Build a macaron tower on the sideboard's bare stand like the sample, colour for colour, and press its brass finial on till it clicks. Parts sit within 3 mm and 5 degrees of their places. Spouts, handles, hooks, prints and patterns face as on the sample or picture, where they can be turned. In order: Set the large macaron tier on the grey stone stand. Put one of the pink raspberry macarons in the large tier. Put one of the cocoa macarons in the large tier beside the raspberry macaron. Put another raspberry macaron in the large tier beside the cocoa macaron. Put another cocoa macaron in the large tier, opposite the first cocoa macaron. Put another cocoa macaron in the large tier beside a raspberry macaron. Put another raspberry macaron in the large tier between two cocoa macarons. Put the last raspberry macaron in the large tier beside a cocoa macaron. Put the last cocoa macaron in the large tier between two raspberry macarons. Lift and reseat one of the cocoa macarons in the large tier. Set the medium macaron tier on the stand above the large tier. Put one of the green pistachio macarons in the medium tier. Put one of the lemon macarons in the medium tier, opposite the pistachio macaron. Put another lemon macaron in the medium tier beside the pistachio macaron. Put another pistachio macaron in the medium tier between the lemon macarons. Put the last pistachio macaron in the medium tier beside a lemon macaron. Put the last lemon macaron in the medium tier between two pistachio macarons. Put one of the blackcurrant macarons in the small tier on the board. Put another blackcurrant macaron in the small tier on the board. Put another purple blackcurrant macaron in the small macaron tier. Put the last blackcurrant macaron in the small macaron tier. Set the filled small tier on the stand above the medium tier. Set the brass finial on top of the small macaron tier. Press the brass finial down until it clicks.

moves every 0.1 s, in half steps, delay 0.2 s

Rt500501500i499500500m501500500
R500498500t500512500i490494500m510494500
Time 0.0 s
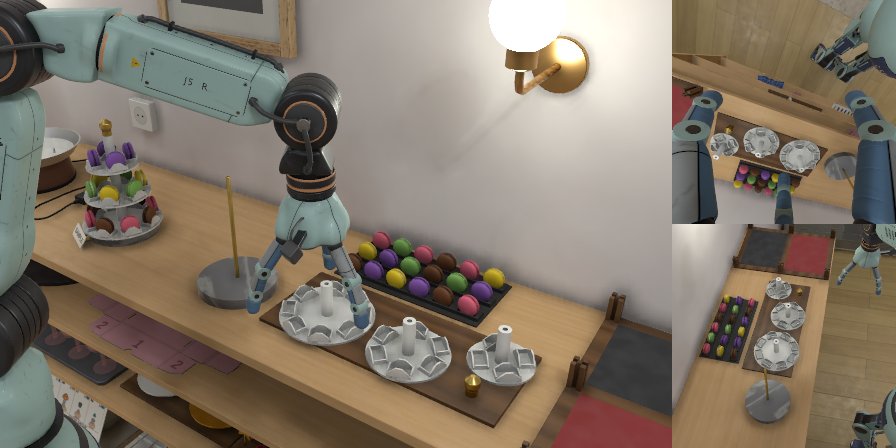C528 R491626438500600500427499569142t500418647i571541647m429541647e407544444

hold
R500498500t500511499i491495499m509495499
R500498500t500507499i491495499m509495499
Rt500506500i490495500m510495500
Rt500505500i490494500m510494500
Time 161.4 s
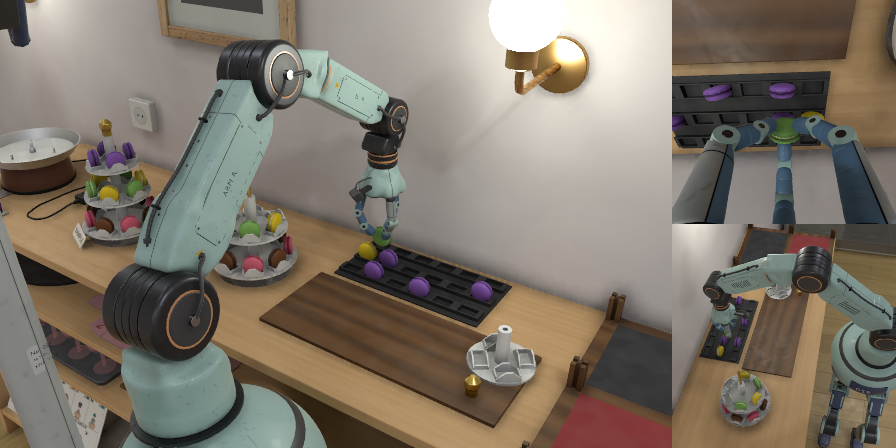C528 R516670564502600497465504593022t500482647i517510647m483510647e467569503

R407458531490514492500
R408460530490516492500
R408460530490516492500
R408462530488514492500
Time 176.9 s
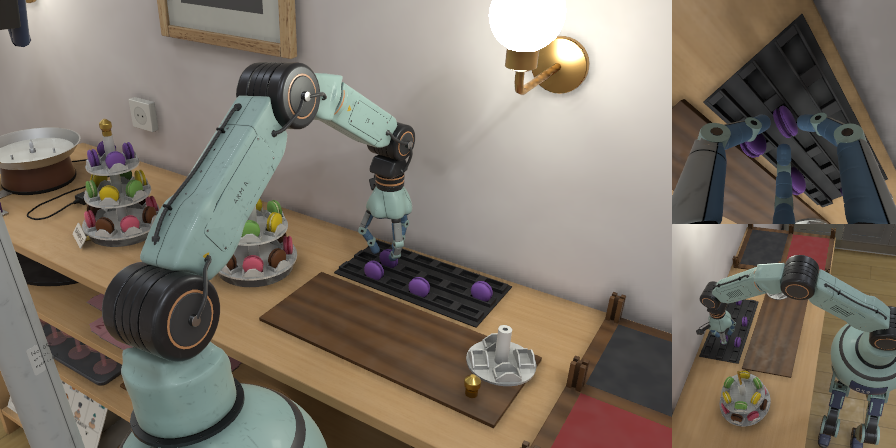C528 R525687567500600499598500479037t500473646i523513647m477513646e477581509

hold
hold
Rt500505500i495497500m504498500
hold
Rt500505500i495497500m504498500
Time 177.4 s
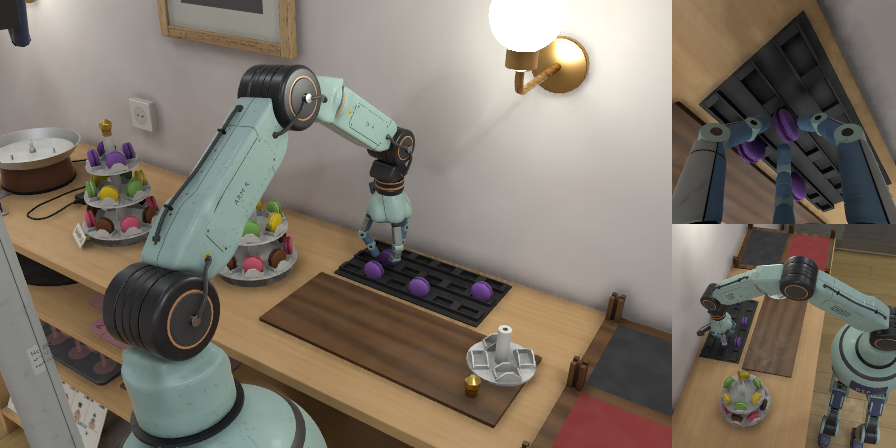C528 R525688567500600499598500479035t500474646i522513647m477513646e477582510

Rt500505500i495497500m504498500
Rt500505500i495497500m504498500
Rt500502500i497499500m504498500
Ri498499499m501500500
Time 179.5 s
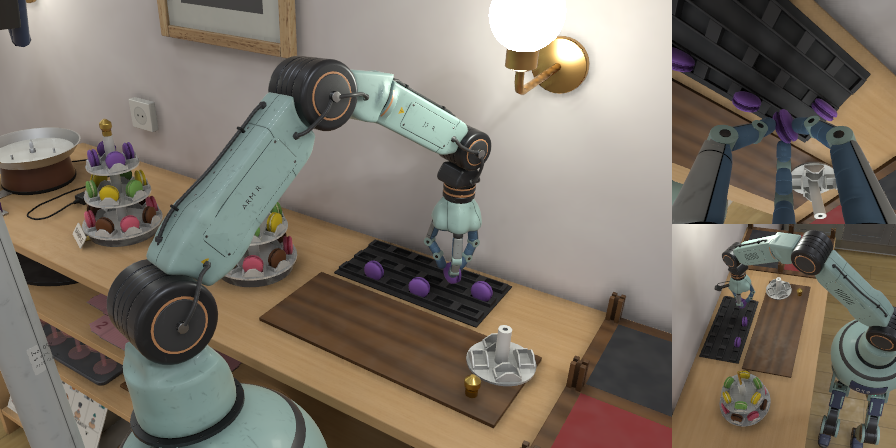C528 R556677533498600500584501446023t500481647i516510647m483510646e491574491

R557494413498522501500
R559496412500522500500
R557496413500524500500
R555496412498524501500
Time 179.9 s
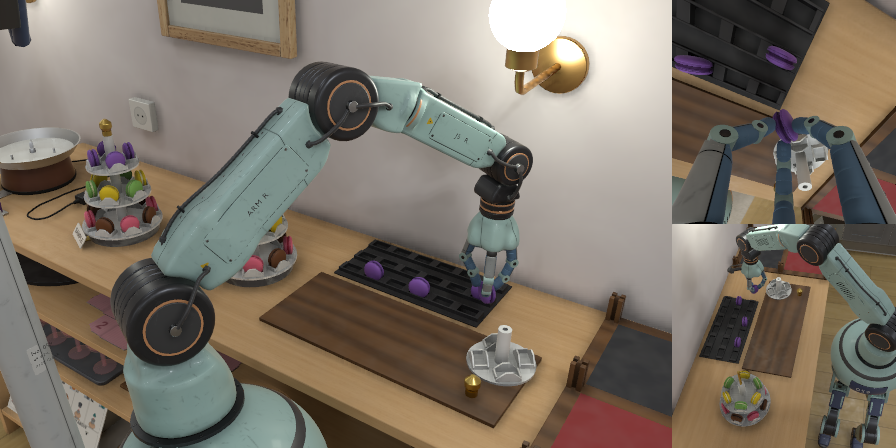C528 R569675514497600499573501432023t500481647i516510647m483510646e499575482

R542500413498522501500
R524504426500520500500
R505506443500516500500
R488508468500510500500i495495498
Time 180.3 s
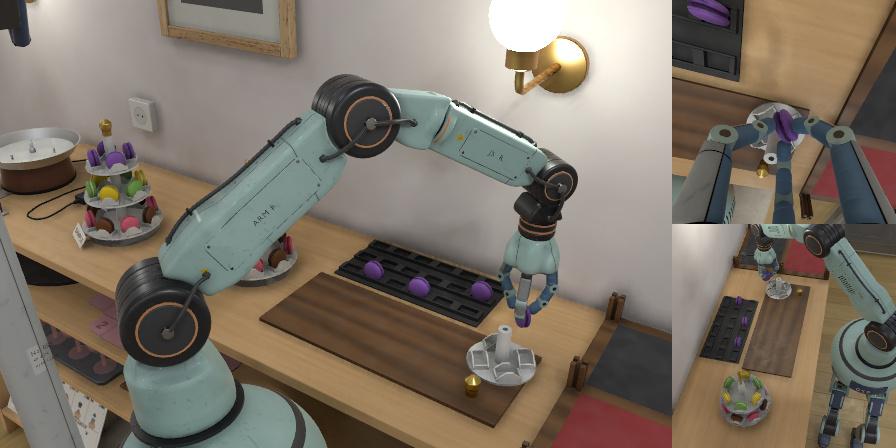C528 R580675495496600500560502420023t500481647i516510647m483510646e506577473

R483506488498506501500
R492502497
hold
hold
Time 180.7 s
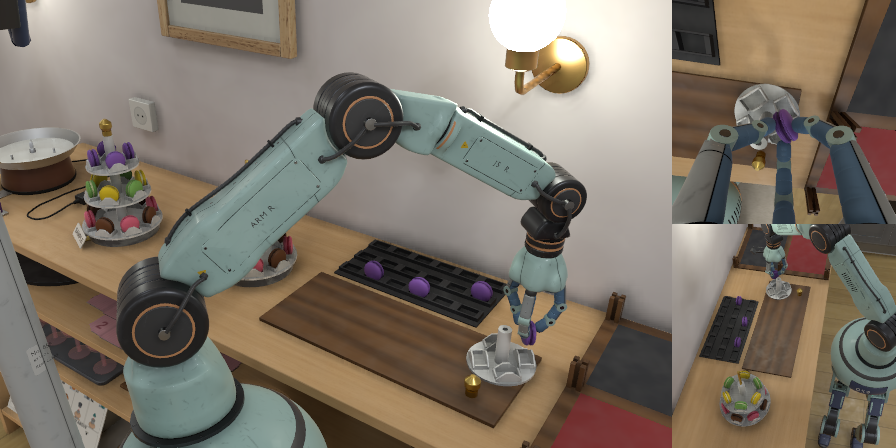C528 R579676487496600500552502415023t500481647i516509647m483510646e506575469

hold
R499510498501500497500
R499522498500500496500
R500532500
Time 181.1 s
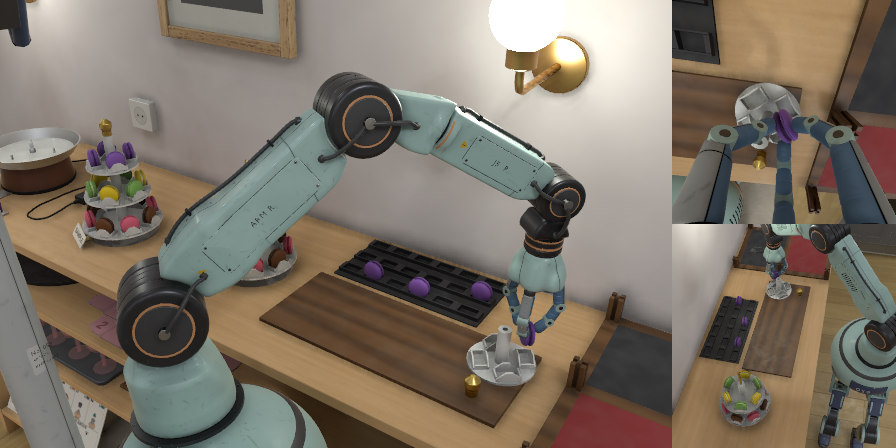C528 R579677487496600500552502415023t500481647i516509648m483510646e506575469

R500538500499502498500
R500534500
R500524500
hold
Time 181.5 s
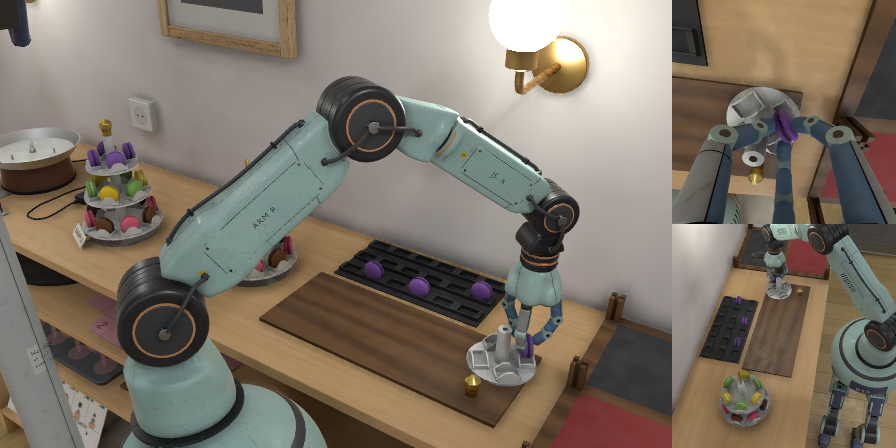C528 R579684486498600500551501414023t500481647i516509648m483510646e507577470

R498504501
hold
hold
Rt500503499i496497497m503499499
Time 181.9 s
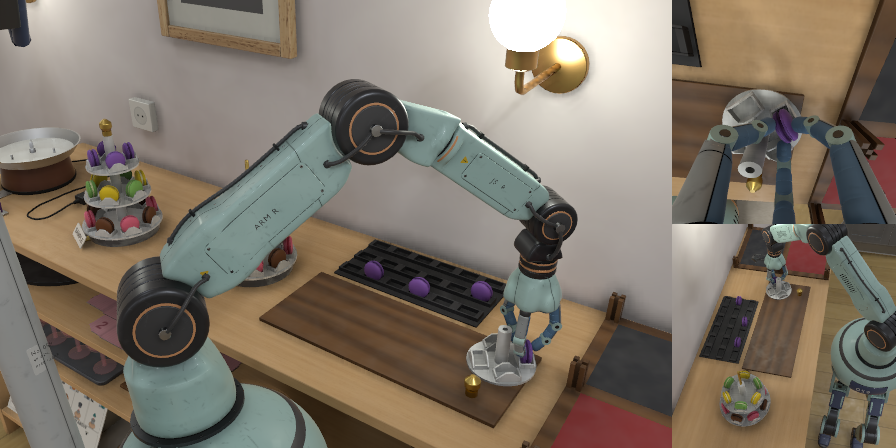C528 R579686486498600500551501414023t500481647i516509648m483510646e508577470

Rt500501500i498499499m501500500
R500498500t500499500i501501500m499501500
Rt500497500i503502500m497502500
Rt500496500i503502500m496502500
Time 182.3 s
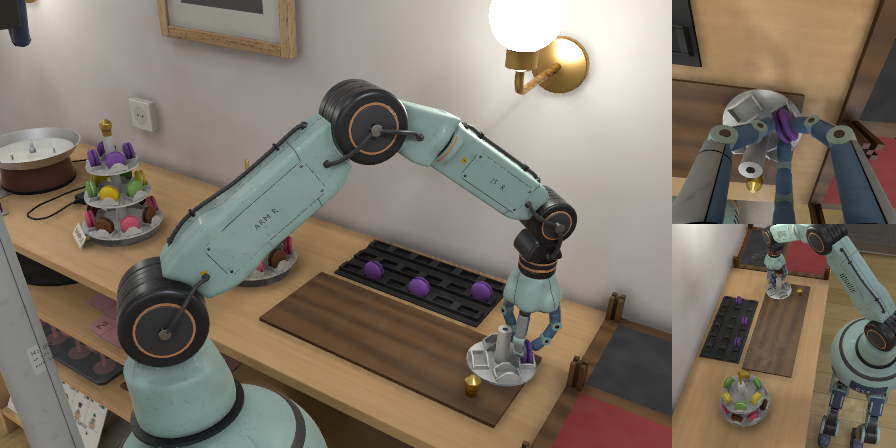C528 R579686486498600500551501414023t500480647i517509647m483510646e508577470

Rm498501500
Ri503502500
Ri502501500
R500498500i501500499
R500486500
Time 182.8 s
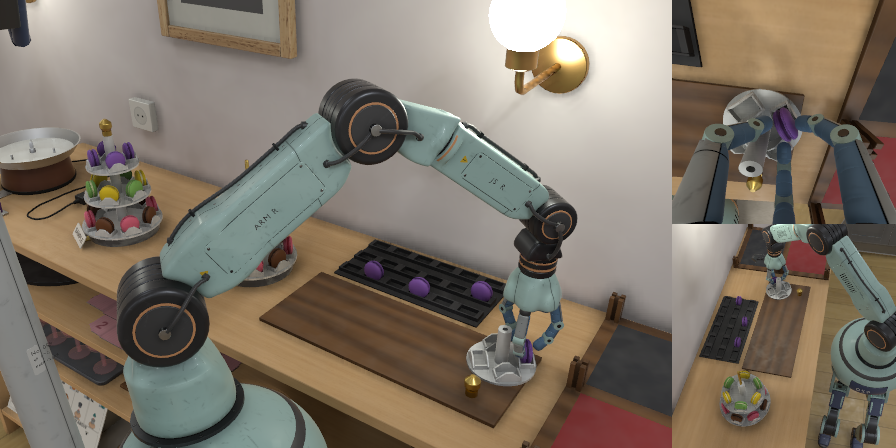C528 R579686486498600500551501414031t500476647i521512647m480512646e508577470

R502474499i499500499
R506468499500502500500
R512466503500506500500
R525468511500514500500
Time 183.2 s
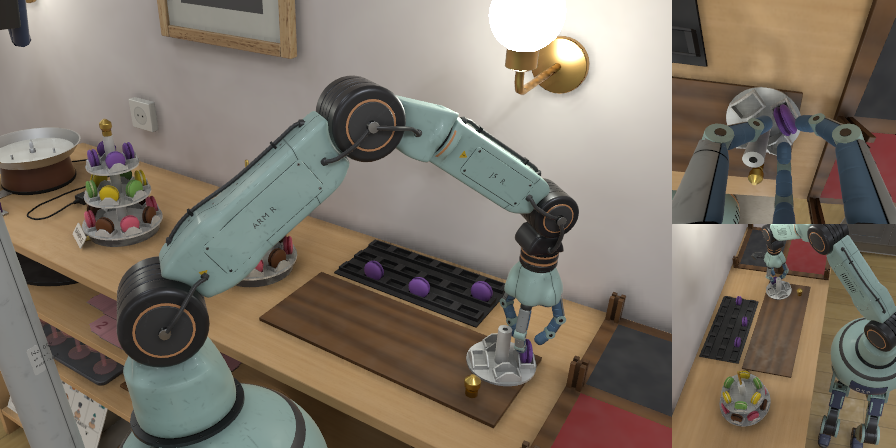C528 R579682486498600500551501414031t500476647i521512646m480512646e507576470

R530474524500522500500
R505482546500528500500
R473490567500530500500
R445496577501534497500
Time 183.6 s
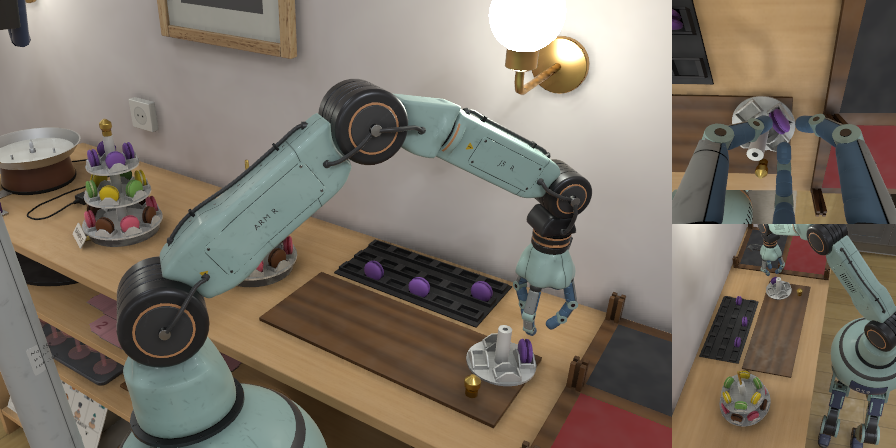C528 R584676490498600500540501408031t500476647i520512646m480512646e508577470

R429506576501538497500
R425510571500538500500
R426514569501538502500
R426514570500538500500
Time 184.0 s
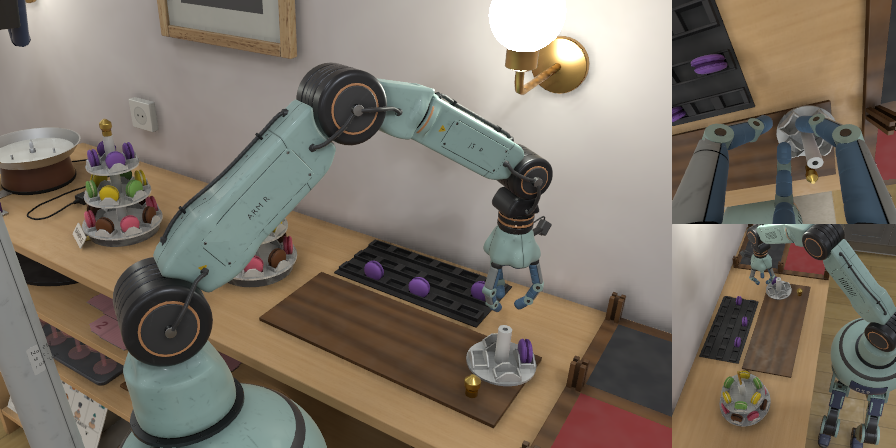C528 R571676506500600500515500401031t500476647i520512646m480512646e501574477

R427512572500538500500
R427510577500540500500
R431510575500538500500
R434508572500536500500
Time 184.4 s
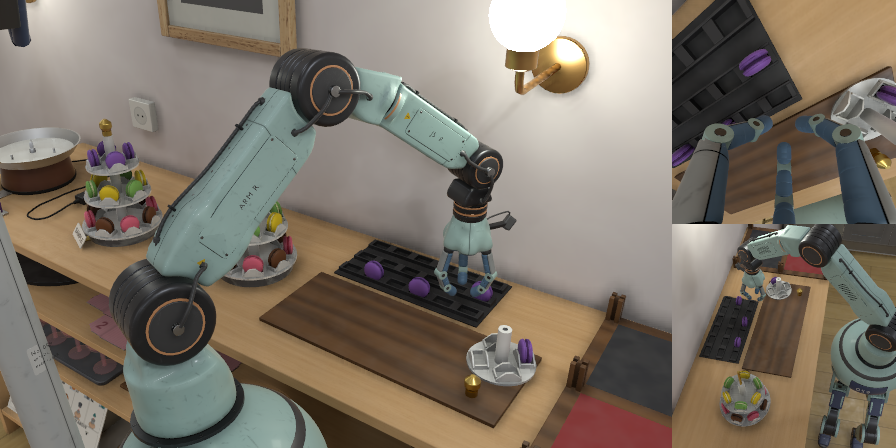C528 R555679522500600500486500401031t500476647i520512646m480512646e491570485

R439508565501534502500
R454506549503526501500
R474504529502516499500
R489502514
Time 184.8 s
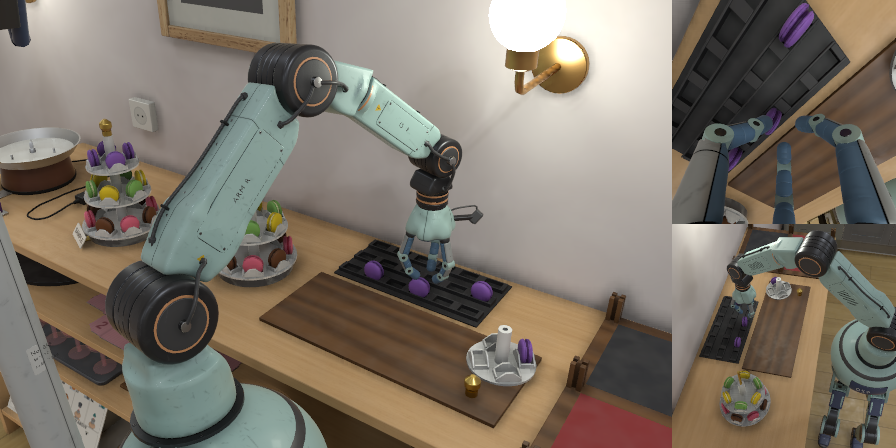C528 R541681536500600499460499408031t500476647i520512646m480512646e483570493

hold
R500500500
hold
Rt500497499i503501500m497501500
R500506500
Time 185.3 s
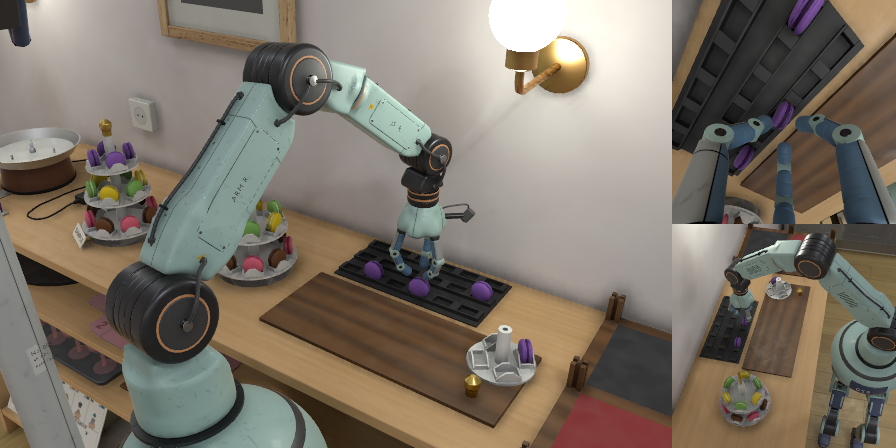C528 R539681539500600500456500410031t500476647i520512646m480512646e481570495

R500516500t500498500
R500526500m499501500
R500532500
R500528500
R500520500
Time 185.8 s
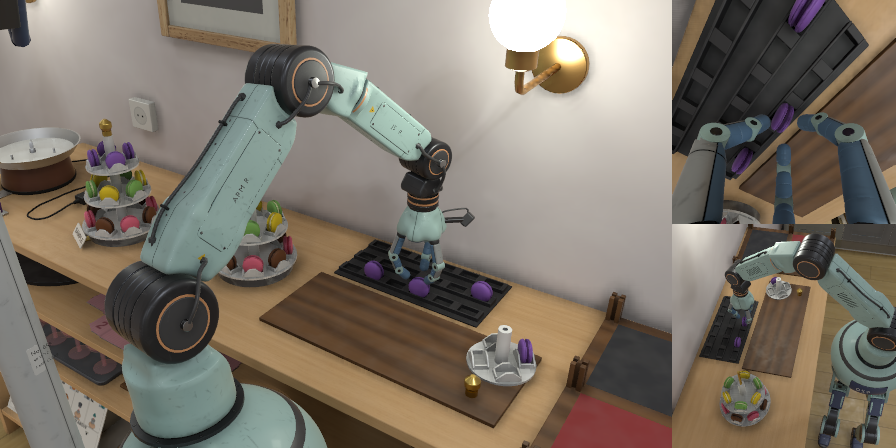C528 R539684539500600500456500410037t500473647i523513646m477513646e482571496

hold
hold
hold
Rt500505500i496498500m504498500
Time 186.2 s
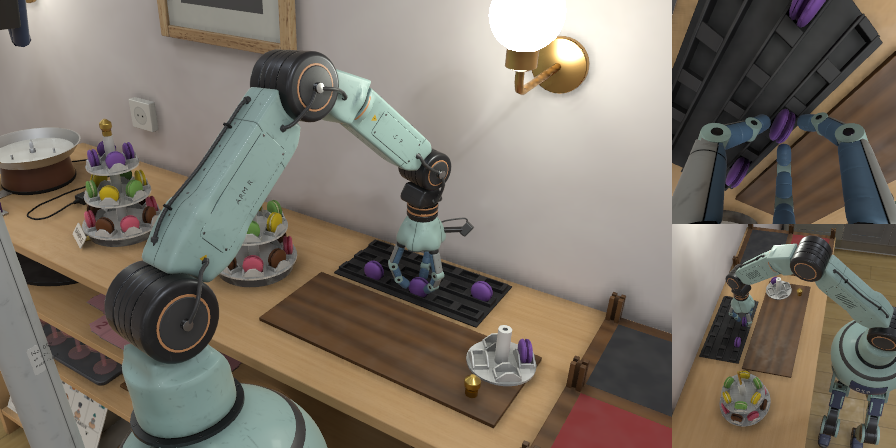C528 R539688539500600500456500410037t500474647i523513646m477513646e484573497

hold
Rt500505500m504498500
Rt500505500i496498500m504498500
Rt500505500i496498500m504498500
Rt500505500i496498500m504497500
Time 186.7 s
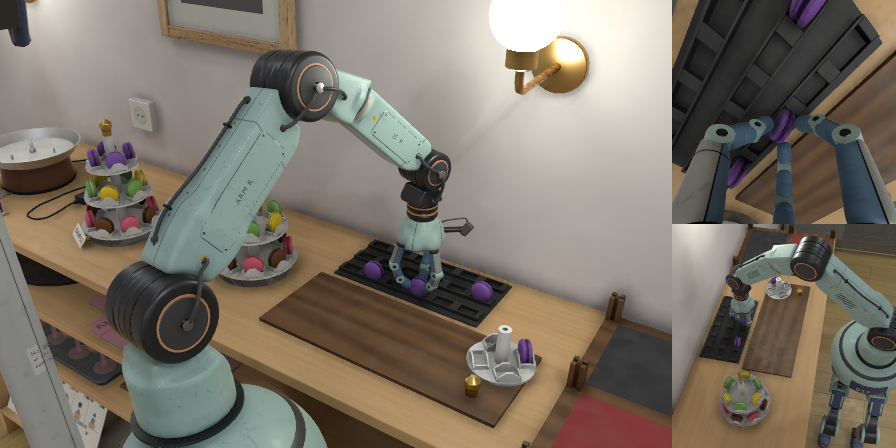C528 R539688539500600500456500410029t500478647i520511646m480511647e484573497

Rt500500499i501500500m502499500
Rt500504498i496497498m504497498
R500496500
R500484500i495497498
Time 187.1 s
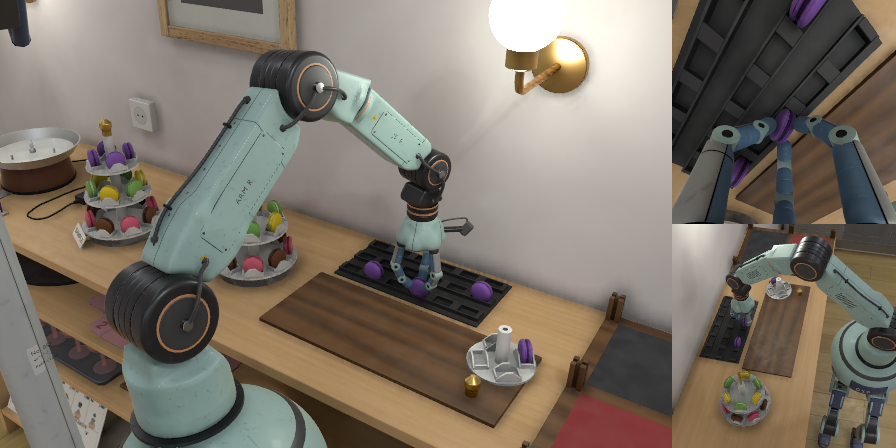C528 R539688539500600500456500410024t500481647i518511647m483510647e484573497

R503476497
R506474493498496501500
R515480480498492501500
R528488459500488500500
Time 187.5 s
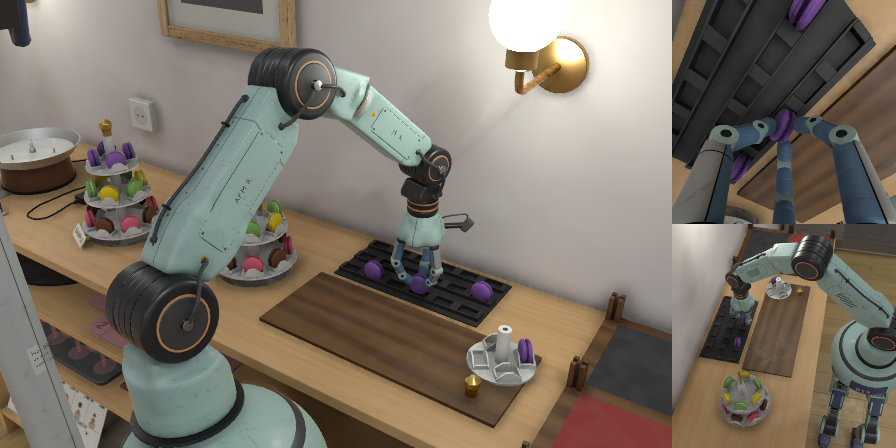C528 R539686539500600500456500410023t500481647i517510646m483510647e483572496

R541492440500482500500
R552490426498478501500
R556488420496476502500
R557488417498474501500
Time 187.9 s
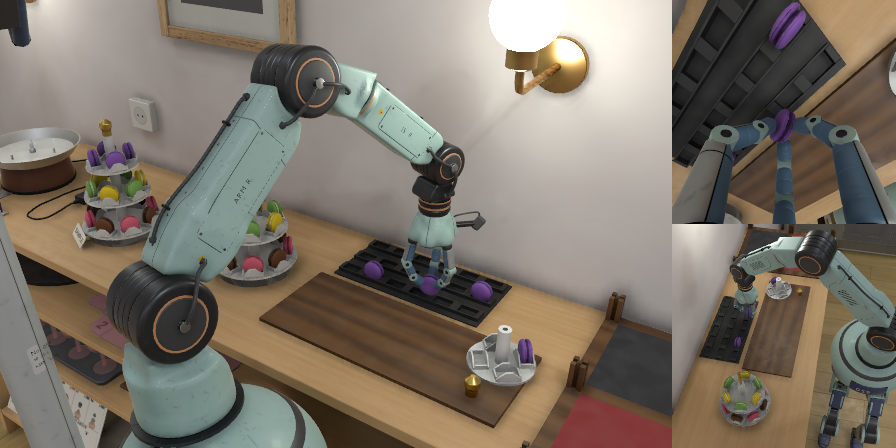C528 R545682531500600500465500406023t500481647i517510646m483510647e485570492

R559488416498474501500
R559486416497474499500
R554488421497476499500
R548488430497478499500
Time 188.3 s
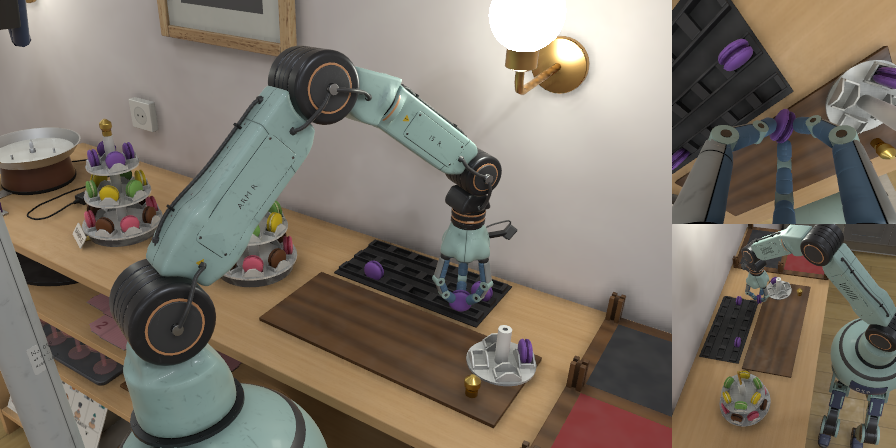C528 R557680513499600498483498401023t500481647i517510646m483510647e492569483

R537490446497482499500
R526494464498488501500
R513498481498494501500
R504500494
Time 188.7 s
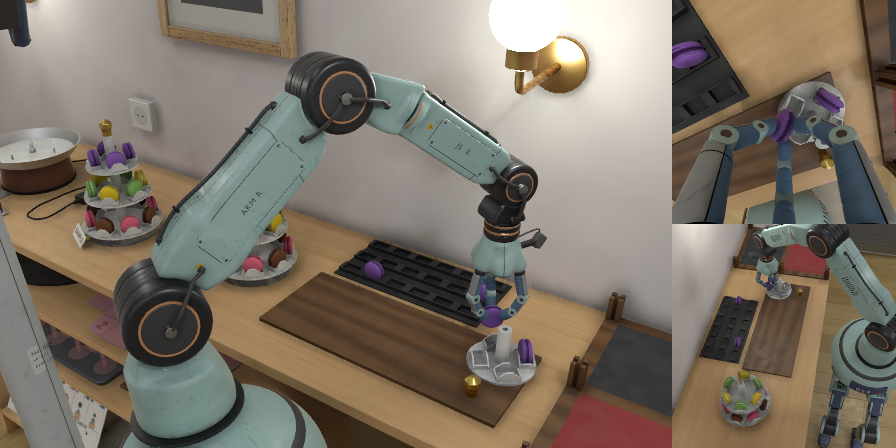C528 R568677498500600497500497400023t500481647i517510646m483510647e497569476

hold
hold
hold
R500508500497500499500i497496498
R499520503
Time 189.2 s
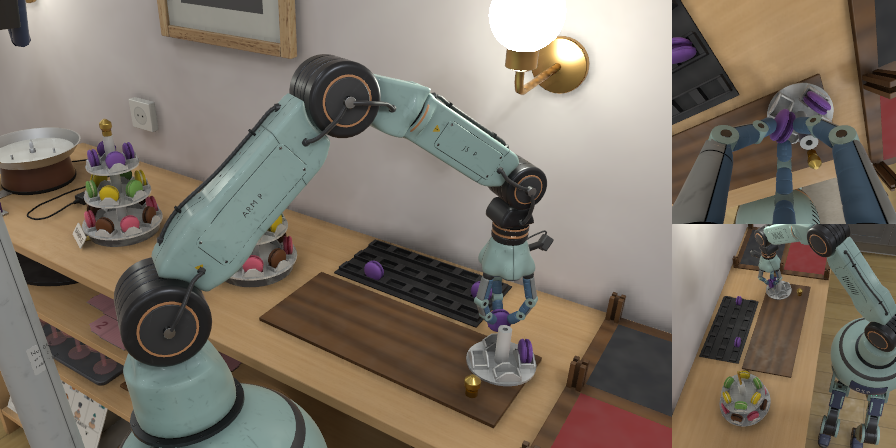C528 R569677495499600496502496400023t500481647i517510646m483510647e499570475

R499532503496500500500
R498538501
R500534500
R500524500
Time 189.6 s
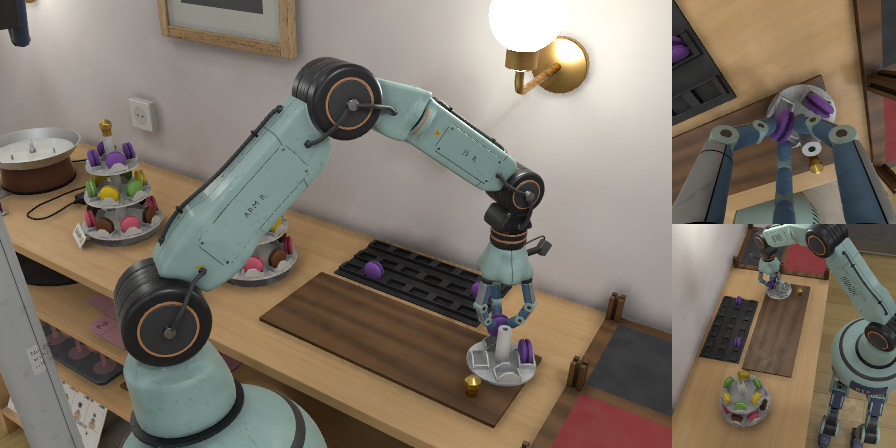C528 R569681496500600494502494400023t500481647i518510646m483510647e500572476

R500514500
hold
hold
hold
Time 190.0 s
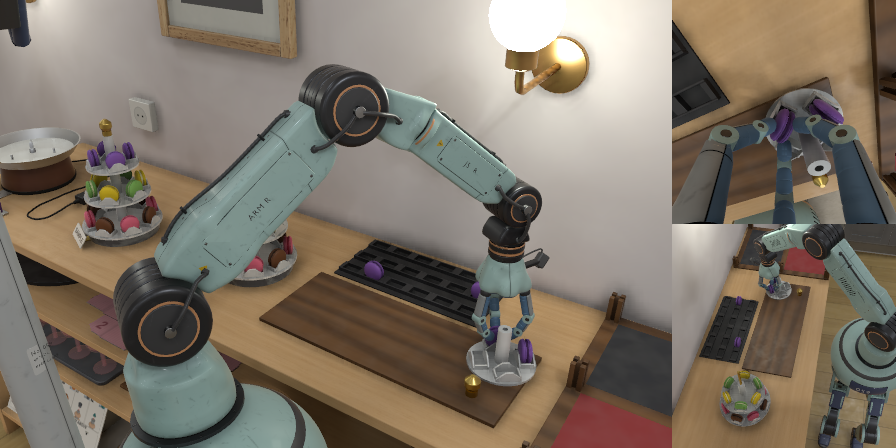C528 R569686496500600494502494400023t500481647i518510646m483510647e502574477

Rt500503499i497498499m502497499
Rt500501500i499499500m501499500
Rt500499500i501501500m499501500
Rt500497500i503501500m497502500
R500500500t500496500i503502500
Rm497501500
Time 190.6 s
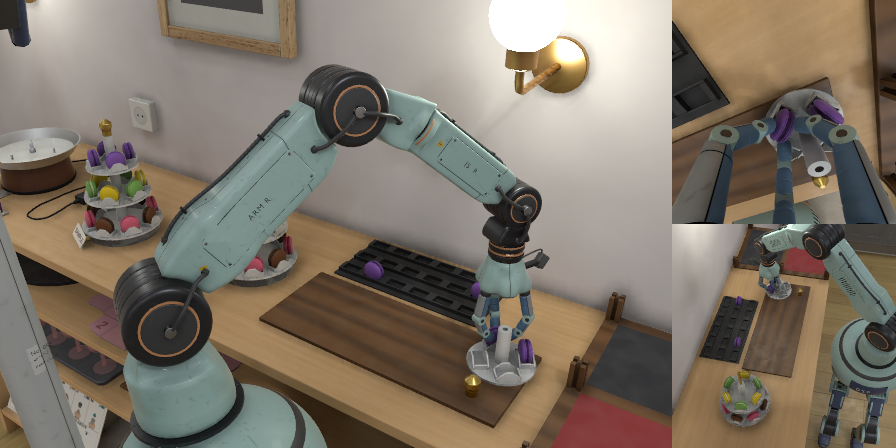C528 R569686496500600494502494400024t500481647i518510647m483510647e502574477

Ri501500500
hold
R500498500
R500486500i499500500
R500476500
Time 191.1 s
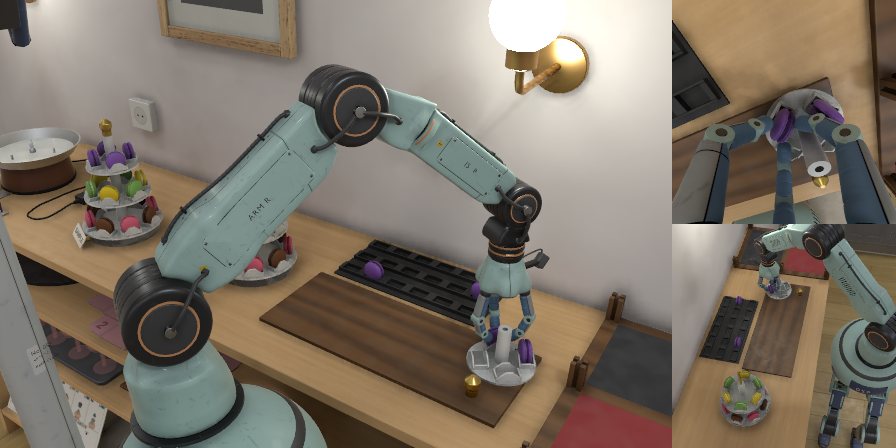C528 R569686496500600494502494400031t500477647i521511647m480512647e501574477

R497470503500498500500
R493470510500496500500
R480478529500494500500
R466490551503492501500
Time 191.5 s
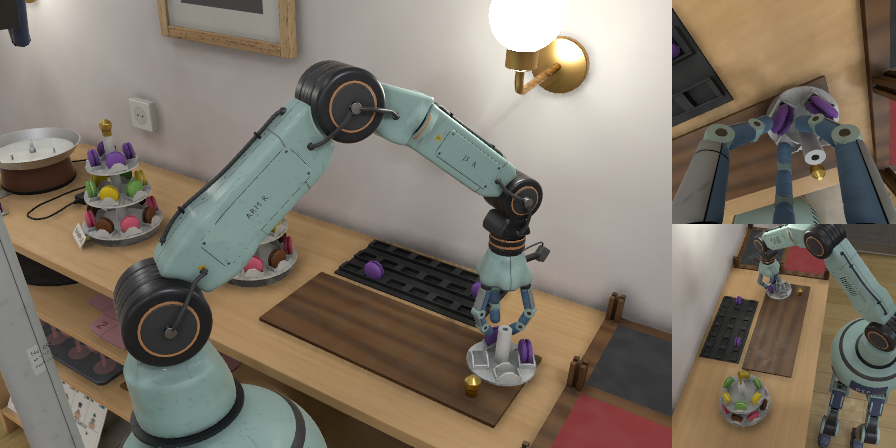C528 R569682496500600494503494400031t500477647i520511647m480512647e500572476

R447496568503488501500
R433498576502486499500
R428500579502486499500
R427500581503484501500
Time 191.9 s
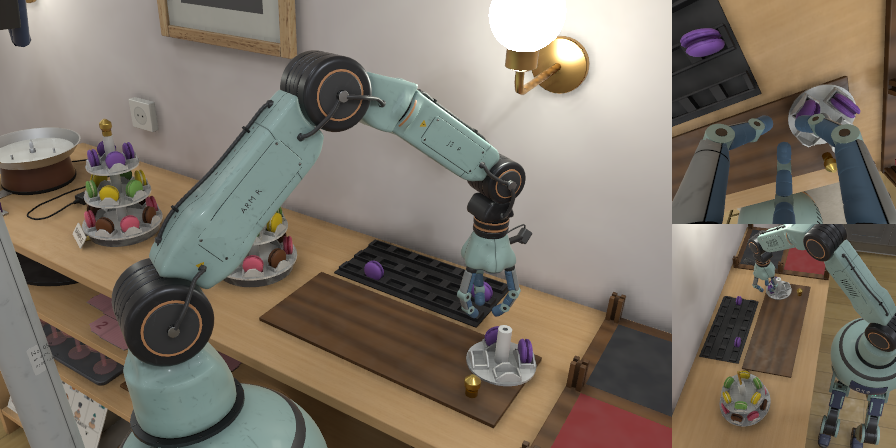C528 R562679506500600495509495401031t500477647i520511647m480512647e494569480

R430502582503484503500
R431502581503486503500
R431502581503486501500
R430502582503484501500
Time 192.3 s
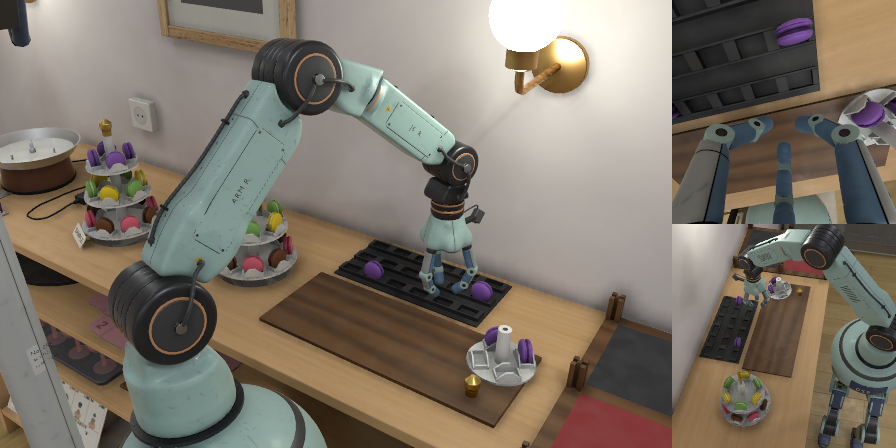C528 R544679525501600497522497403031t500477647i520511647m480512647e482567490

R430502582503484501500
R433504581503486501500
R439506574503488503500
R445508567503488503500
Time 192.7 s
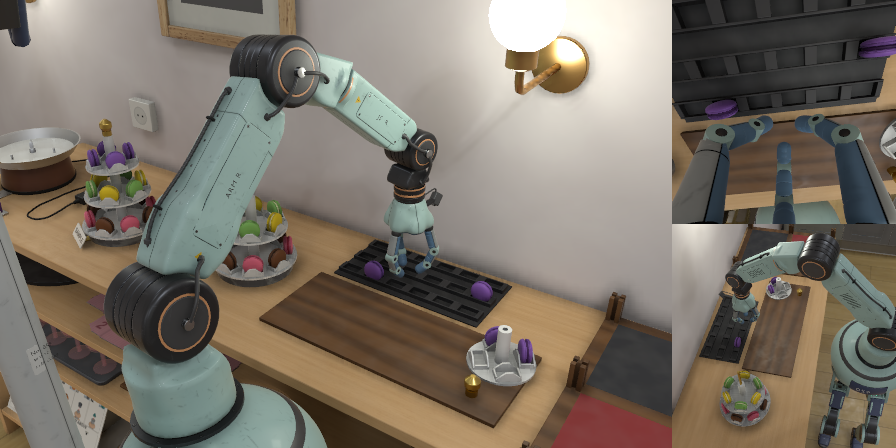C528 R531679541501600498532498405031t500477647i520511647m480512647e476567496

R460508549503492501500
R475504531503494501500
R488502512
hold
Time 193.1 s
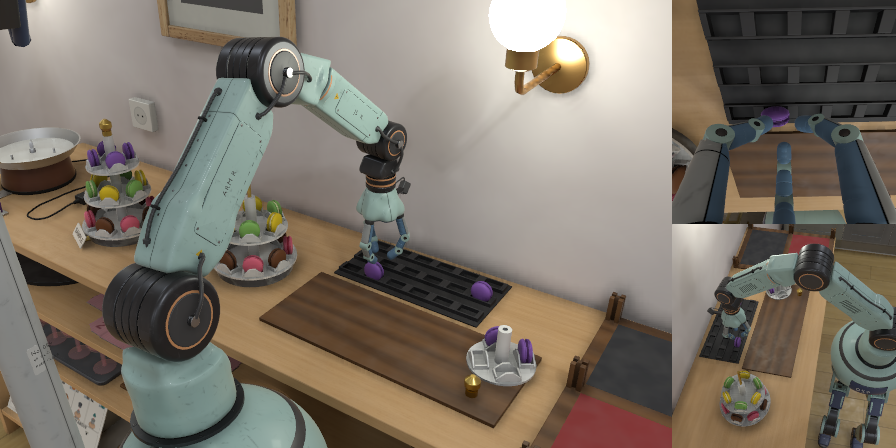C528 R519681555500600499540499408031t500477647i520511647m480512647e471569502

hold
hold
R502506499t500497500i503502500m497501500
R502514499
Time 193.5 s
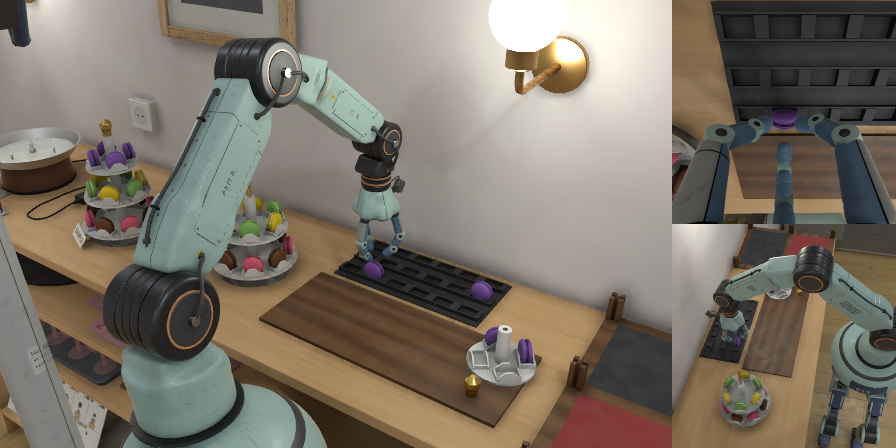C528 R517681557500600500541500409031t500477647i520511647m480512647e470570502

R500526500
R500532500m499501500
R500528500
R500520500
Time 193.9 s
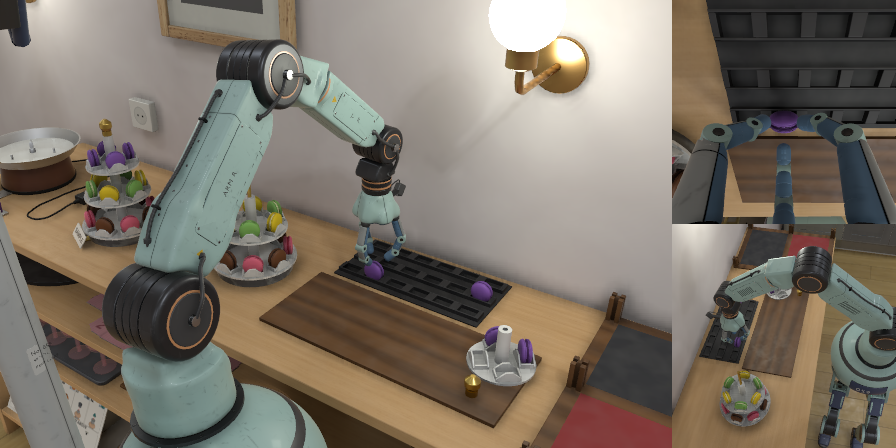C528 R517684557499600500541500409036t500474647i523513647m477513647e471571503

hold
hold
hold
R500500500t500506500i496498500m505497500
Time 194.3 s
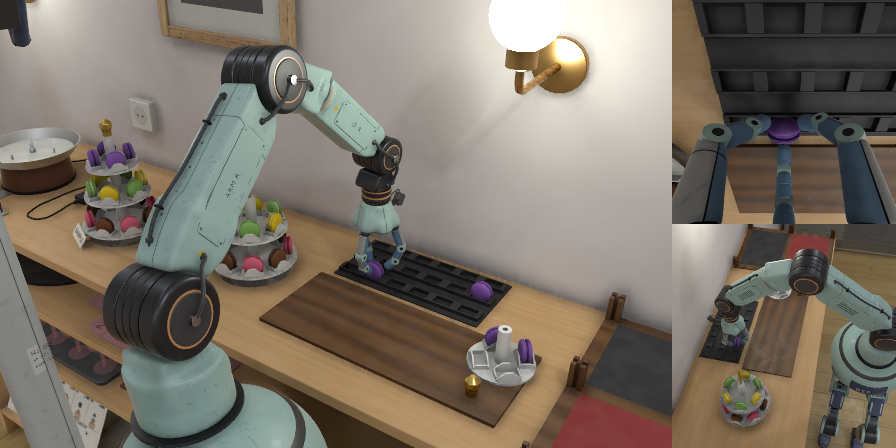C528 R517688557500600500541500409037t500474647i523513647m477513647e472573505

hold
Rt500507500i496497500m505497500
Rt500507500i495497500m505497500
Rt500506500m505497500
Rt500501499i495498500m501499499
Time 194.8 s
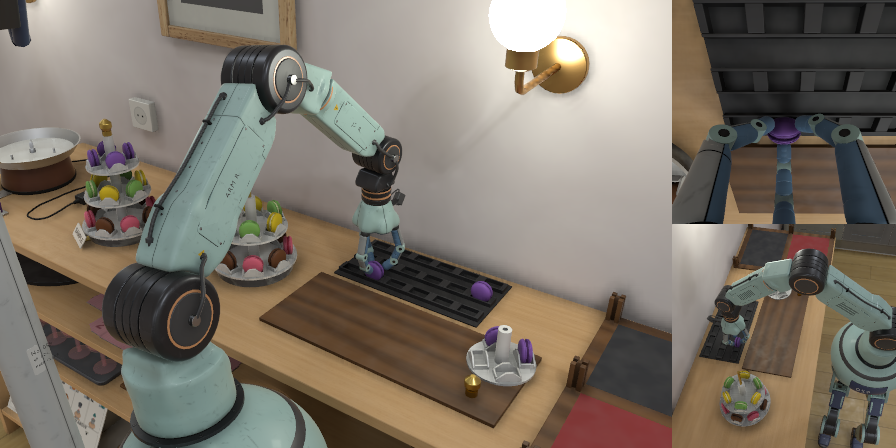C528 R517689557500600500541500409027t500480647i520511647m481511647e472573505

Rt500504498i497499499m504497498
Rt500506497i495497497m506496496
R500494500i496498498
R500482500i496498498m506496498
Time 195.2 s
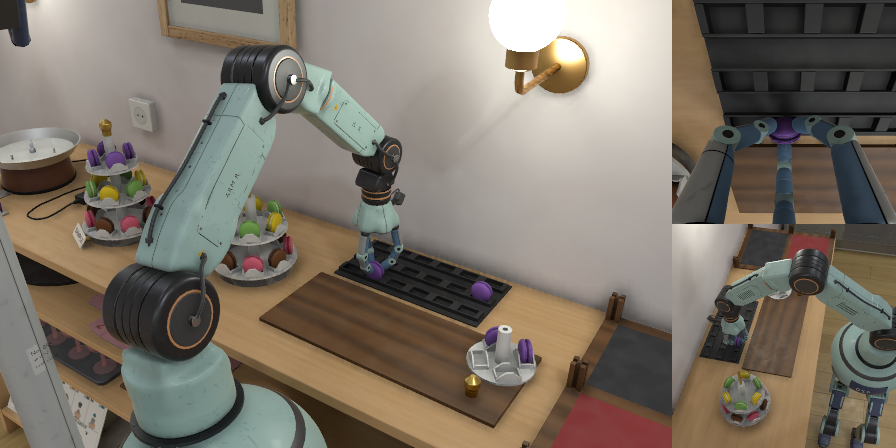C528 R517688557500600500541500409023t500482647i517510647m482511647e472573505

R503474497500504500500
R506476489500508500500m505496498
R515480471500514500500
R531488447499522498500
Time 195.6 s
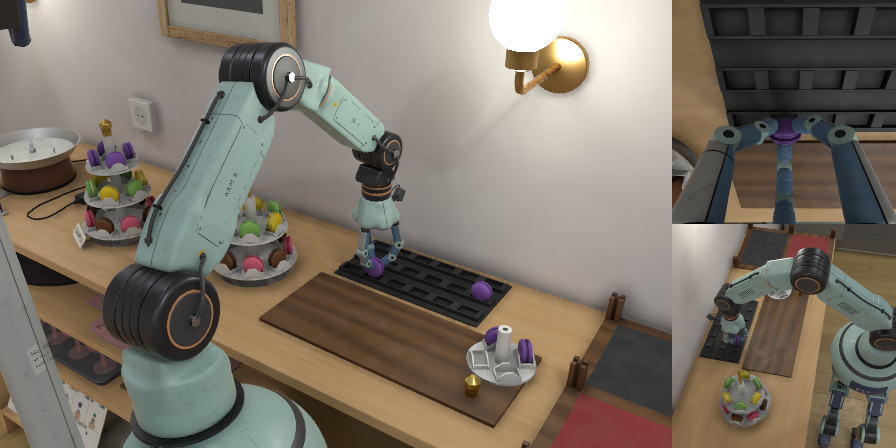C528 R518685556500600500540500408022t500483647i517510647m483511647e471571503

R543492426499528498500
R549492414500530500500
R551492409500532500500
R554490405501534497500
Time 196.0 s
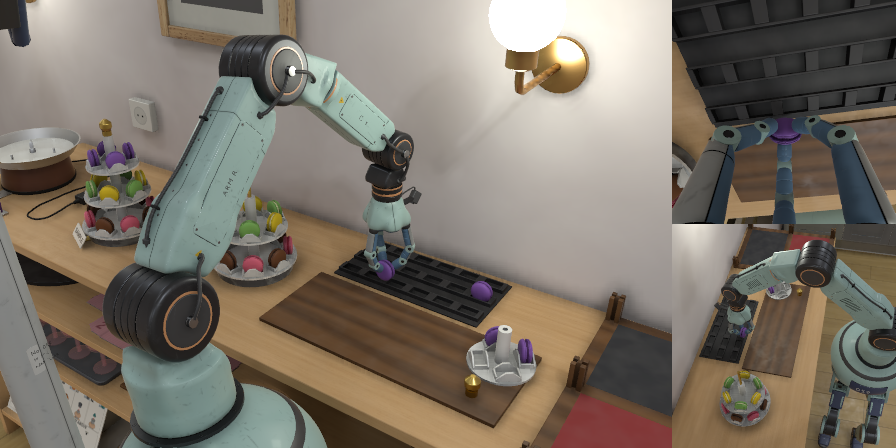C528 R525682543500600500523500403022t500483647i517510647m483511647e474566495

R554492405501534497500
R552492406499532498500
R554492410499532498500
R556492409499534498500
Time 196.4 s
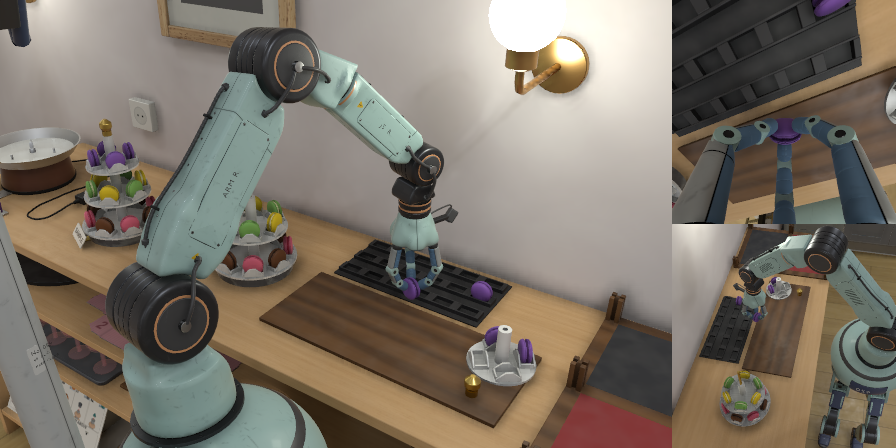C528 R535680525501600501500501400022t500483647i517510647m483511647e478563488

R556492409499534498500
R557492408499532498500
R555492412499532498500
R550492421497530499500
